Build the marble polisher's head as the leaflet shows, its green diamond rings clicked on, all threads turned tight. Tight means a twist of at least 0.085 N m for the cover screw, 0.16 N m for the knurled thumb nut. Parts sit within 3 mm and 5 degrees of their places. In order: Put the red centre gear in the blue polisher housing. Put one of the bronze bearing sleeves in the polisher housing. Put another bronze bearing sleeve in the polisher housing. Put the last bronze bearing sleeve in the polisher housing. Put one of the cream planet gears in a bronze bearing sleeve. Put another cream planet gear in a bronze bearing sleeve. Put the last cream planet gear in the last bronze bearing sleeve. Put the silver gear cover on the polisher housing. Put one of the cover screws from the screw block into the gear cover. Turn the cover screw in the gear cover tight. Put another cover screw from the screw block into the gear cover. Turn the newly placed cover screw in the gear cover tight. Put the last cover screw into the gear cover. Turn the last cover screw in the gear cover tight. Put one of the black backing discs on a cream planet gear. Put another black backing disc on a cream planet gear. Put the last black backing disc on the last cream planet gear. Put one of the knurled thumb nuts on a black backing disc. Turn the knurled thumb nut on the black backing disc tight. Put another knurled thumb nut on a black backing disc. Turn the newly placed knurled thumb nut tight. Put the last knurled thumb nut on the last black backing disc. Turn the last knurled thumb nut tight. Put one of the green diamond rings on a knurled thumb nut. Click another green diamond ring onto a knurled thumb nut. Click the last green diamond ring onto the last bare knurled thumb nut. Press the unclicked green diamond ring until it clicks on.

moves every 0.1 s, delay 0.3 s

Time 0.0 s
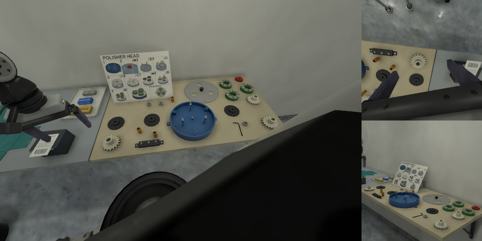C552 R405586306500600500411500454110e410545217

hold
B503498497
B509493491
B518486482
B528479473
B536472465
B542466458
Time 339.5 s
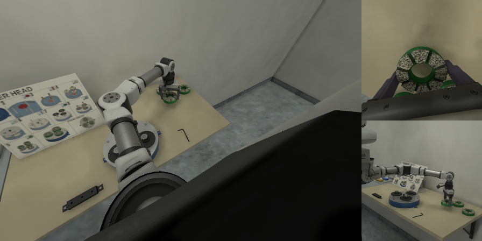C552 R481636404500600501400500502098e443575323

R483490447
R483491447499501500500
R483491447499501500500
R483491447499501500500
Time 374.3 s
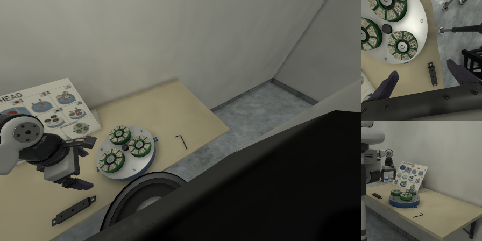C552 R421603280500600499552500415110e424551192

hold
hold
hold
hold
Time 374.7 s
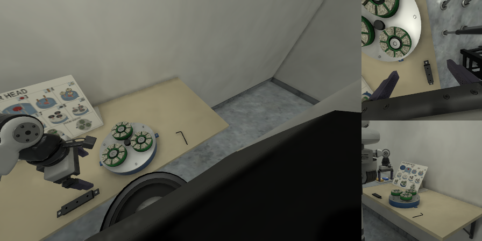C552 R421603280500600499552499415110e424551189

hold
R510505513500503500500
R521510528500507500500
R528514538500509500500
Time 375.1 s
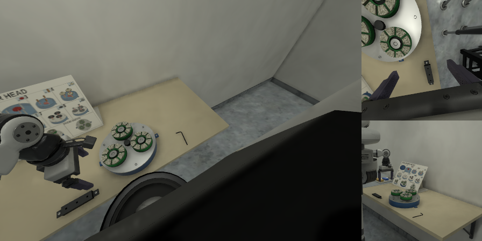C552 R421603280500600499552499415110e424551189

R531515542500510500500
R532516542500510500500
R532516543500510500500
R532517543501510499500
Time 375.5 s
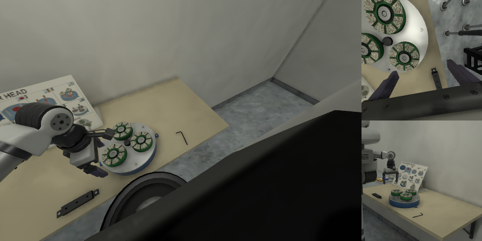C552 R430608292500600499544499410110e417550200

R531518541501510499500
R527518535501509500500
R520517527501507500500
R512514516500504500500
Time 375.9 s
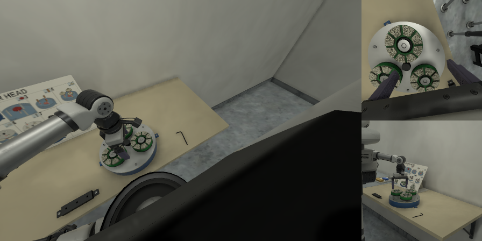C552 R443615310500600499530499404110e406549225

R506510508
R502505503
hold
hold
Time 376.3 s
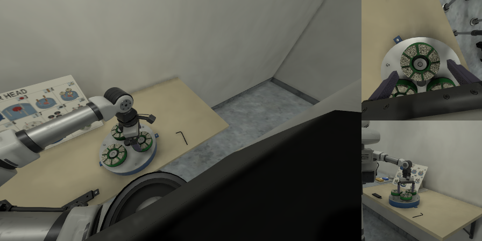C552 R451622320499600499521499402110e403551244

R500511500
R501521500
R501521500
R500514500
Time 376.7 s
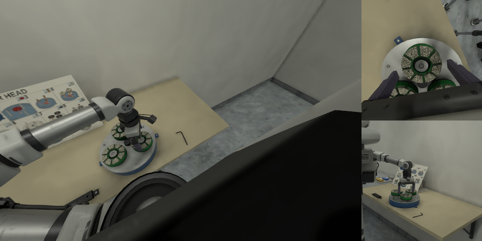C552 R451623320499600499521499402110e403551245

R500506499
hold
R500500500
R500500500500500500460
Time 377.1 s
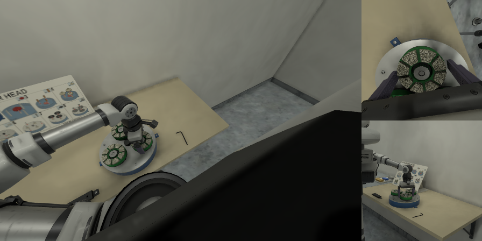C552 R451631320499600499521499402110e402555247

R500500500500500500460
R500500500500500500460
hold
R500500500500500500490
R500500500500500500490
R500500500500500500490
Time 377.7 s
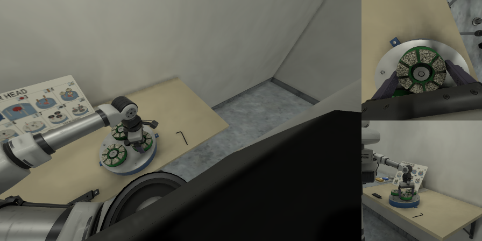C552 R452631320499600499521499402099e402555247

hold
hold
hold
hold
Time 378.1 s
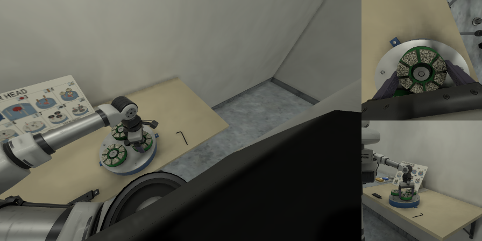C552 R452631320499600499521499402099e402555247

hold
hold
R500500501
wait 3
R500505500
R500510500
R500515500
R500519500
R500519500
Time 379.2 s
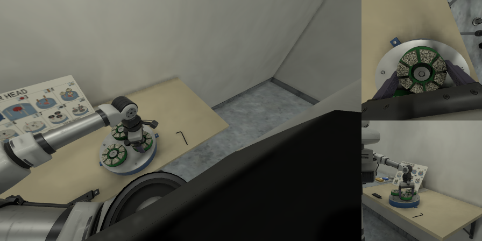C552 R451631321499600499521499402099e402555247

R500517500500501499500
hold
R500514500
R500509500
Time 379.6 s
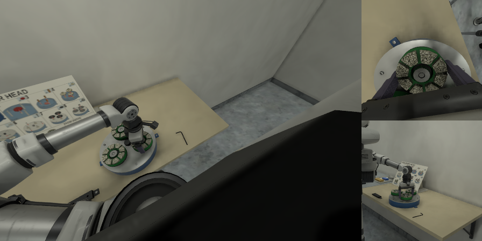C552 R451632321499600499522500402099e401556248

R500503500
R500498500
R500495501
R500494500
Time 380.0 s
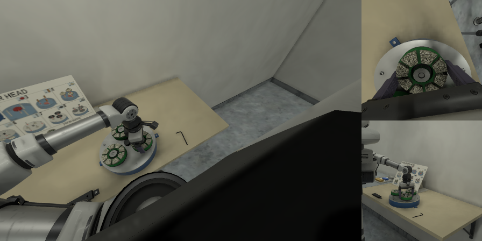C552 R451632321499600500521500402099e402556247

hold
hold
R500494500500500500511
hold
hold
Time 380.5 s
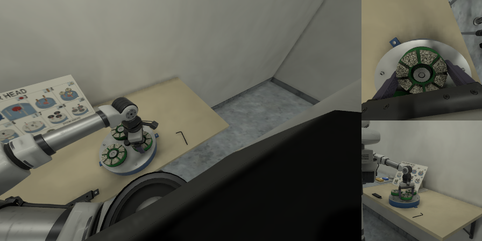C552 R452632320499600500521500402099e402555246

hold
hold
hold
R500493500
R500478500
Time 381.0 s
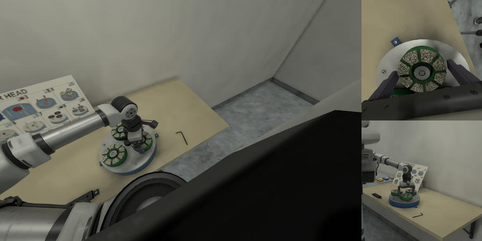C552 R451630321499600500521500402110e402555247

R500464500
R500455500
R500456500
R500463500
